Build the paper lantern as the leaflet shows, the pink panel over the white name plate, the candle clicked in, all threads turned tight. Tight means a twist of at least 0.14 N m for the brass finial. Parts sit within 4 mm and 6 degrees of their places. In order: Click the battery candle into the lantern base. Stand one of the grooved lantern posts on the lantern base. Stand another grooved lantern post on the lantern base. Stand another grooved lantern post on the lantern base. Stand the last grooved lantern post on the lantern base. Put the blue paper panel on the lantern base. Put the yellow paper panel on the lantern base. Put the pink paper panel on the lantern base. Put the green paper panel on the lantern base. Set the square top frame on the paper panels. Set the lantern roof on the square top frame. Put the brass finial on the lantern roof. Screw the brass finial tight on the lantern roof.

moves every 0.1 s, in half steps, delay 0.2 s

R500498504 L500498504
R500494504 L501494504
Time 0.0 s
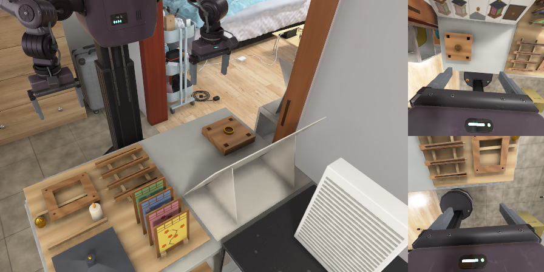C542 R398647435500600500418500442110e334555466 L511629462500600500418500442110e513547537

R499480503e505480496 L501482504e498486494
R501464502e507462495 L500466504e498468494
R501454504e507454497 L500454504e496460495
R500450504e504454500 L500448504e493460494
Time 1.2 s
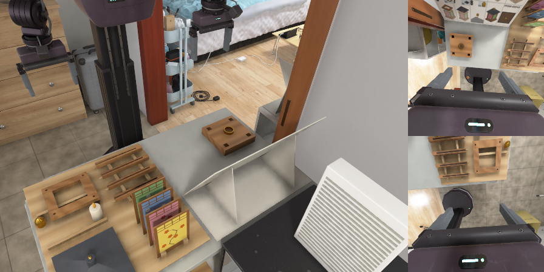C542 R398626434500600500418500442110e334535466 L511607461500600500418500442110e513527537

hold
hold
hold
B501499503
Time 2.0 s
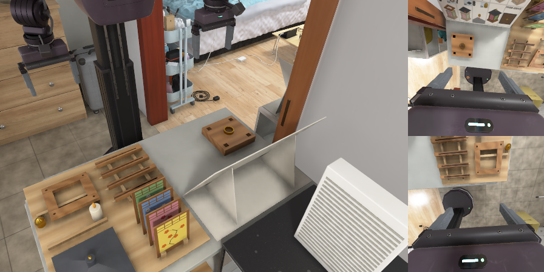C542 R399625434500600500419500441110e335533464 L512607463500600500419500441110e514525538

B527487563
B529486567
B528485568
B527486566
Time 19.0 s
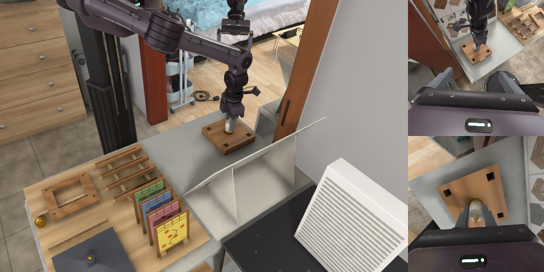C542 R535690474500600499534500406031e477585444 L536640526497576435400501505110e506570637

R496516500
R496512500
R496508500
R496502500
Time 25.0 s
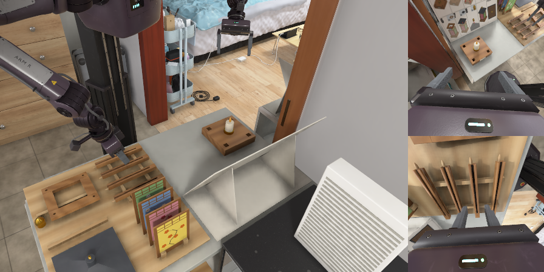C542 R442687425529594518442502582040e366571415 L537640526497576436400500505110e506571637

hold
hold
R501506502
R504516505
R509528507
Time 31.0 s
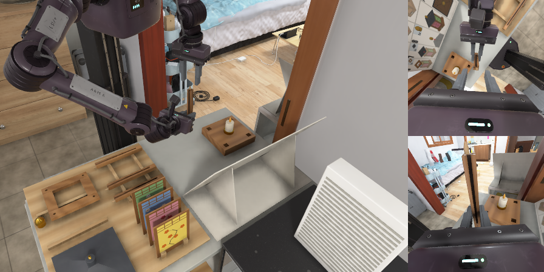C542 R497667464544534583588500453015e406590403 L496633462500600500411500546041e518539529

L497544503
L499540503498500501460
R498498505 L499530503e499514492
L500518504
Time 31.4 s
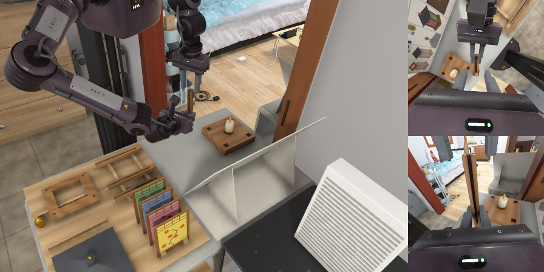C542 R497667464544534583588500453015e406590403 L496642462500600500411500547041e518544527

L500508504
hold
hold
R499498503
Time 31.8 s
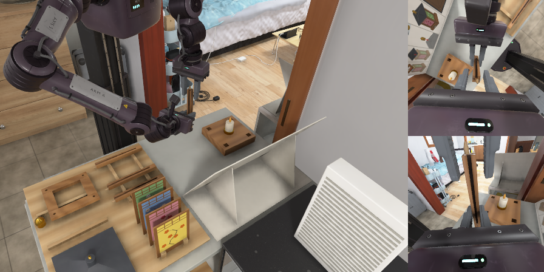C542 R497667464544534583588500453015e406590403 L496647462500600499411500546028e519546526

hold
hold
R499498503500500500525
hold
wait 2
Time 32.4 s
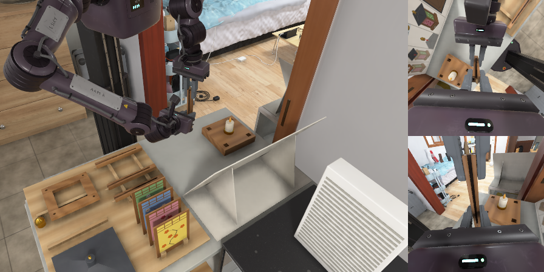C542 R497667464544534583588500453015e406590403 L496647462500600499411500547016e519546526

hold
hold
R495498498
R492494490
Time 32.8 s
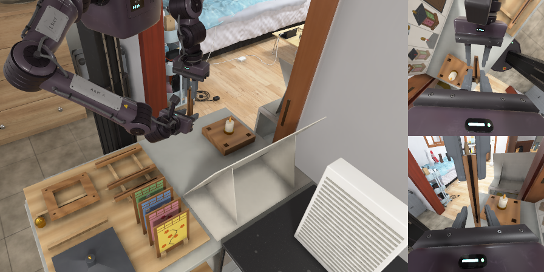C542 R497667464544534583588500453040e406590403 L496647462500600499411500546016e519546526

R485488478497500499500
R476486464493498494500
R469488456486494486500 L503498503500506500500
R463494454474488478500 L513498501500514500500
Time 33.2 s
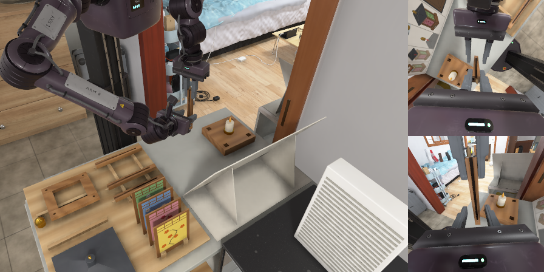C542 R495666459544535583588498453040e404588403 L496647462500600499411500547016e519546526

R462500457464482467500e478466498 L529498498500528500500
R462508461455476459500 L545500496500544500500
R463514465450472457500 L560500494500558500500
R460518468447468456500 L570500493499568498500
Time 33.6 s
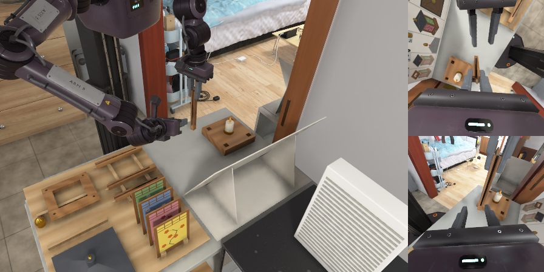C542 R487665449544544578590471467040e397581402 L501647461500600500420500561016e518545527

R460516468447464456500 L576500491497574499500
R459516466448462458500 L576500493497578499500e499504496
R461516465447460460500 L577500501499578498500e508518499
R460516468446456465500 L574500510500576500500e515522505
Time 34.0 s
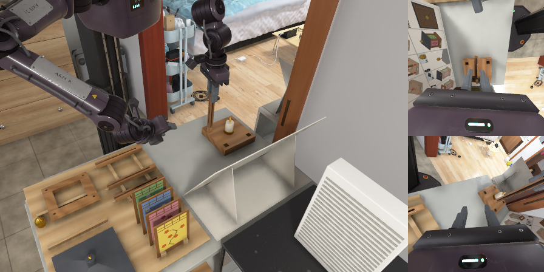C542 R478669441543559569577436507040e390576404 L517648458500600500462500593016e517542527

R461514465449454466500 L573500524500576500500e519520512
R459514466449452468500 L572502533499578498500e519512516
R459516466448450470500 L570502538499578498500e518508519
R459516466450448474500 L569500540499576498500e521514522
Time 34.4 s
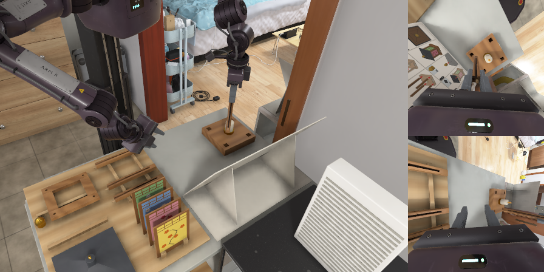C542 R469673432540573556547432556040e383574406 L533648461500600500520500598016e521545529

R459514464450446476500 L564504538500570500500e522524519
R461514464451442478500 L553514533500560500500e519530512
R459514466452442482500 L539522524500546500500e513530506
R459514464454440485500 L523526517500530500500e509530501
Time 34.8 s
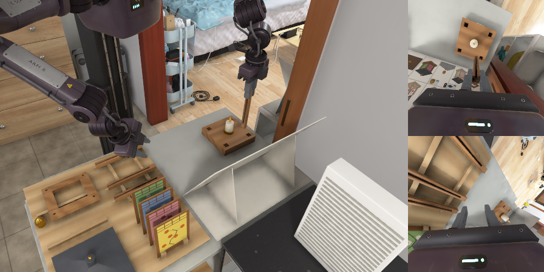C542 R460676424536584540504455589040e376572409 L548649468500600500569500573016e526548535

R462516467457442488500 L512524510499516498500e507532497
R469520473462448491500 L502518506e505528496
R478524481470460494500 L500512504
R488524490480472497500
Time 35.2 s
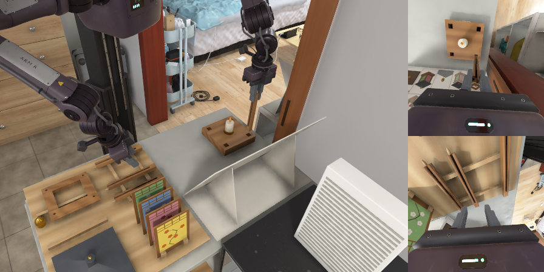C542 R452680416531592525460489591040e372571411 L553655471500600500582500557016e529554537

R495522498489482498500
R503518501
R501510504
hold
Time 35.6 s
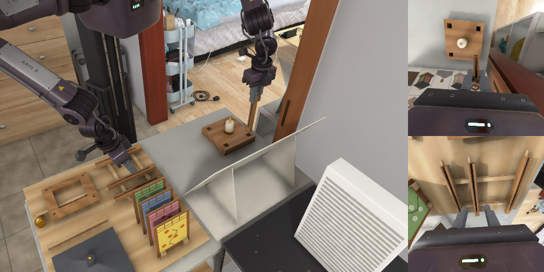C542 R450686414529594519443502582040e373571411 L553656471500600500582500558016e530556537

hold
R499498503
hold
hold
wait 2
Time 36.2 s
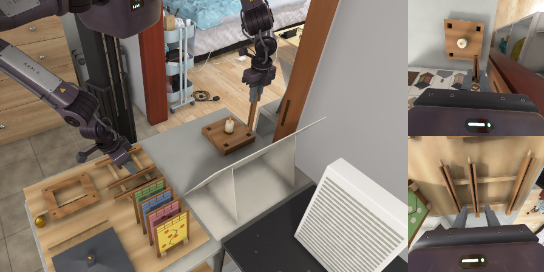C542 R450687414529594519443502582040e374572410 L553656471500600500582500558016e530556537

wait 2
L498500505
L499504503
L499508503
L499510503
L499508503
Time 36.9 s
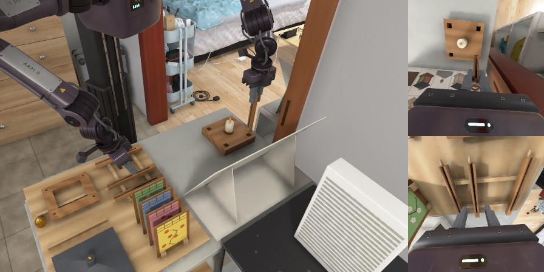C542 R450687414529594519443501582040e374572410 L553657471500600500582500558016e530556537

L499508503
L500508504
L500508504
L500510504
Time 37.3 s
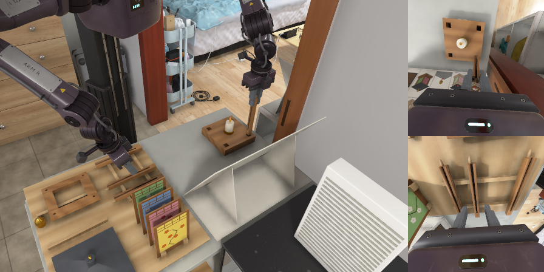C542 R450687414529594519443501582040e374572410 L553659471500600500582500558016e529557536

L497510503
L498510505
L498508505
L500508504
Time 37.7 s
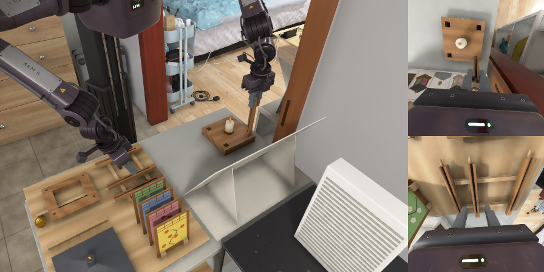C542 R450687414529594519443501582040e374572410 L553662471501600500582500558016e530559536

L499510503
L497510503
L498508505
L500508504
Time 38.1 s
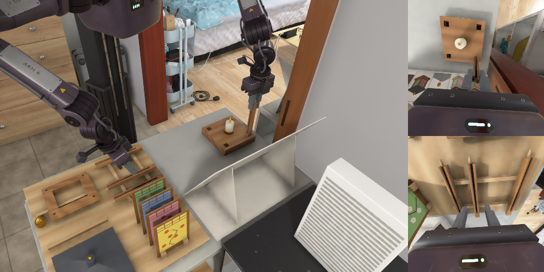C542 R450687414529594519443501582040e374572410 L553664471500600500582500557016e529561535

L500508504
L498506505
hold
hold
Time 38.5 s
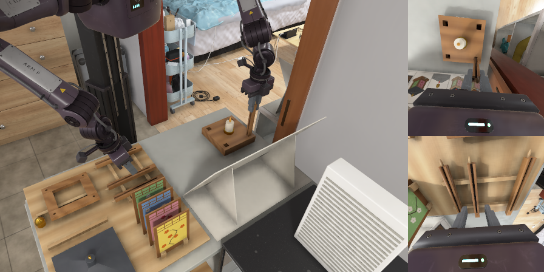C542 R450687414529594519443501582040e374572410 L554666471500600500582500558016e529562535

hold
L499498503500500500500
hold
hold
hold
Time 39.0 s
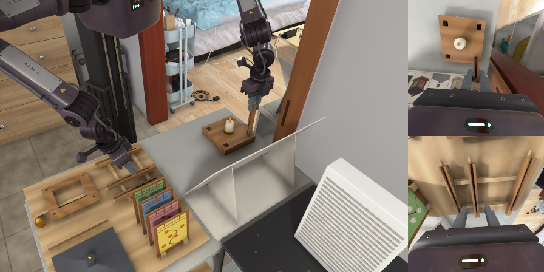C542 R450687414529594519443501582040e374572410 L554666471501600500582500558016e529562535

R502506506 L498502505500500500520
R505516507 L498504505
R510528509498500501500
R512536510
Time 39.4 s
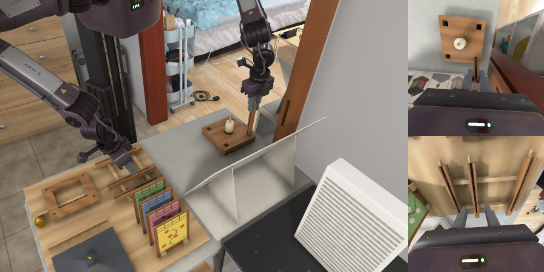C542 R451688414529594519443501582040e374572410 L554666471501600500582500558016e529562535

R512540510
R511536511499500498460
R507526508
R504516505
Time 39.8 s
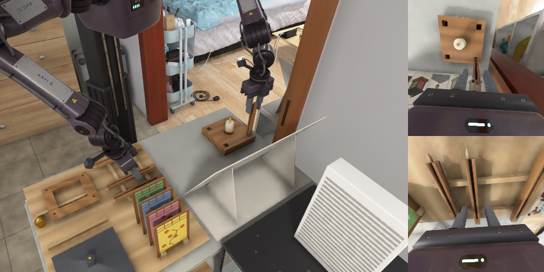C542 R453697416529594518443502582040e381575406 L554667471500600500582500558036e529562535

hold
R500500504
hold
hold
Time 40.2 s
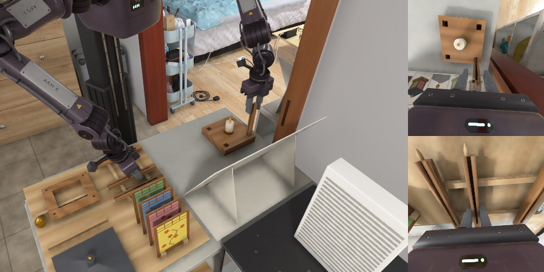C542 R454700416529594518443502582016e385577405 L553667471500600500582500558036e529562535

hold
hold
R499488503 L499488503
R501476502503502501500 L499474503
R505466509507510502500 L497454503
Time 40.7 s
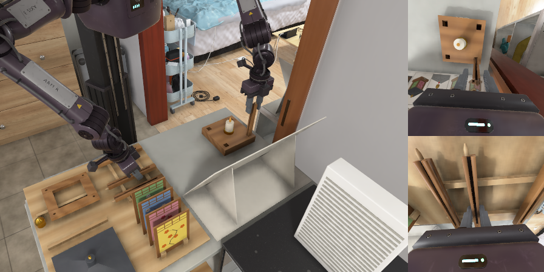C542 R454700417529594518443502582015e385577405 L553666471500600500582500558036e529562535

R510462515511518502500 L493438505500498500505
R518462525521530505500 L479424501501494502500
R527462532530542506500 L461418498501492502500
R532470539538550509500 L438420494500486500500
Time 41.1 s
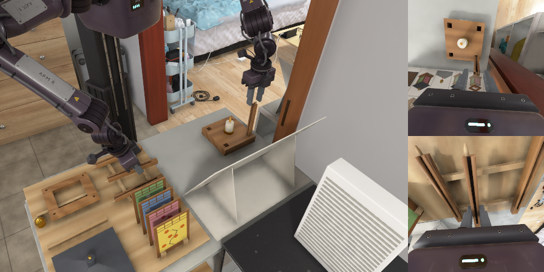C542 R456693419530593522452495588015e382575406 L552655471500600500581500559036e530557537

R536476544543556512500 L417426491500478500500
R537478546544558515500 L401436488500476500500
R538478545545556517500 L390444486500474500500e478464487
R538478545546554521500 L383454484501472502500e469462475
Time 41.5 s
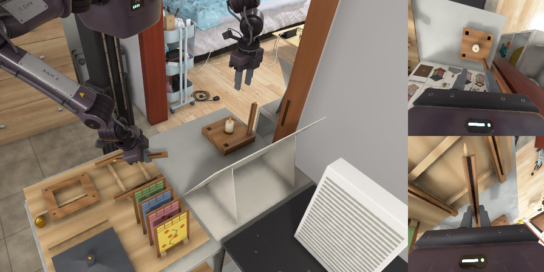C542 R464686427534587536491465593015e383575406 L537638468500600500573500569041e529547540

R536478544547552523500 L382464482501474502500e463462469
R536478544549552527500 L387478485501476502500e466476466
R538478543549550528500 L400492489500478500500e474498465
R538476545550546530500 L423508493500482500500e482512468
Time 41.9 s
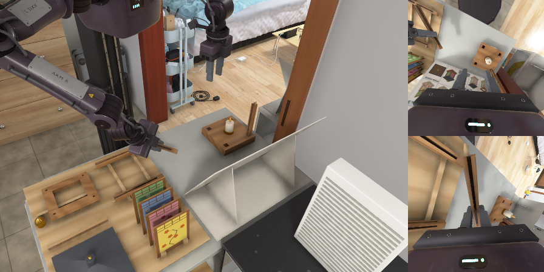C542 R472682437538577551534437570015e388577404 L512629464500600500558500582041e523538537

R538476545551544532500e529510493 L445516495501488502500
R538476545550542537500 L470516499499494503500
R538476543551540539500 L488514502
R535478547552538540500 L497508503
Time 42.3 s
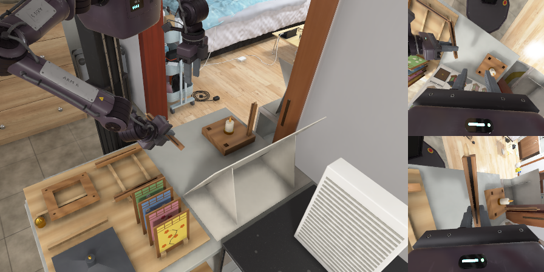C542 R481677446542564564568431525015e394579403 L496631462500600500548500588041e518539530

R534476545552536540500 L499502503500500500500
R533476543550532543500
R535476542551528545500
R531478537545524541500
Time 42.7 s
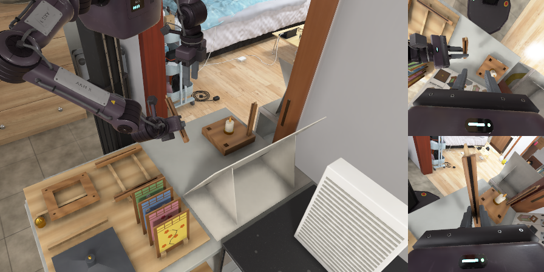C542 R489672455543550575587456479015e399584402 L496633462500600500547500588041e519541530

R525482531537520535500
R519486523527514526500
R511490517518508514500
R505496509509504507500
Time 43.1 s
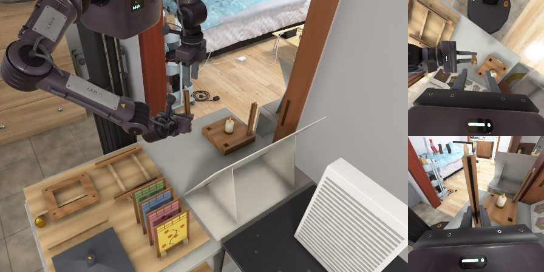C542 R496668462544537582589493455015e404589403 L496633462500600500547500588041e519541530

hold
R499498503
hold
hold
hold
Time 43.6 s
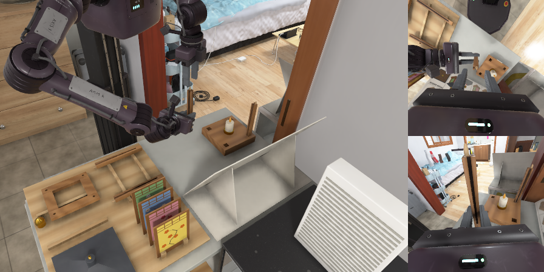C542 R497667464544534583588500453015e405591404 L496633462500600500547500588041e519541530

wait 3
L499508503
L499520503
L499532503
L497542503
L497546503
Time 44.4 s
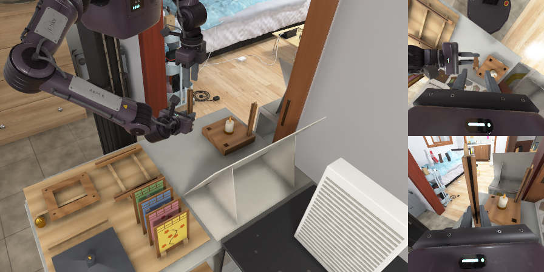C542 R497667464544534583588500453015e405591403 L496635461500600500547500588041e519542529

L498544505500500500460
L500532504
L500520504
L499510503
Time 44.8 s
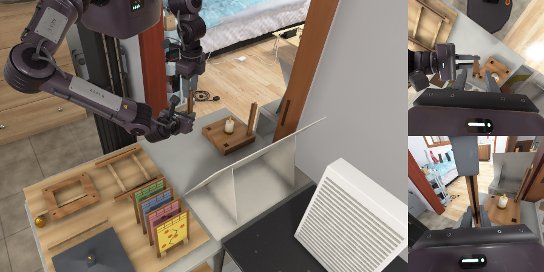C542 R497667464544534583588500453015e405591403 L496645461499600500547500588041e519547527

hold
hold
hold
hold
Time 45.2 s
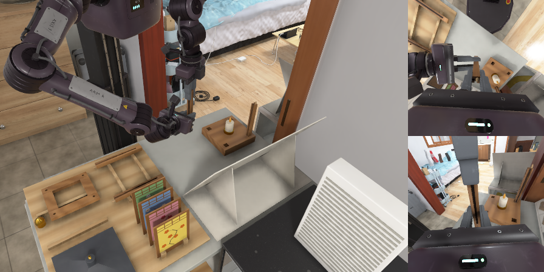C542 R497667464544534583588500453015e405591404 L496648461500600500547500588016e520549526

R499498503500500500525
hold
hold
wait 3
R497496499
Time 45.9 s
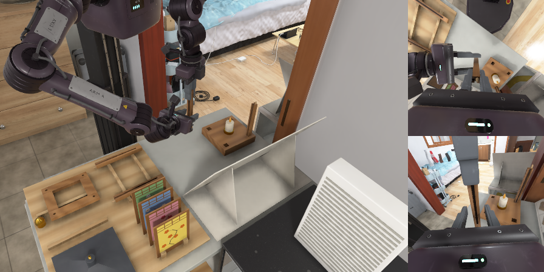C542 R497667464544534583588500453040e405591403 L496648461500600500547500588016e520549526

R492494490
R483490479497498497500
R475486467493498494500
R464488462486494486500 L505498509500502500500
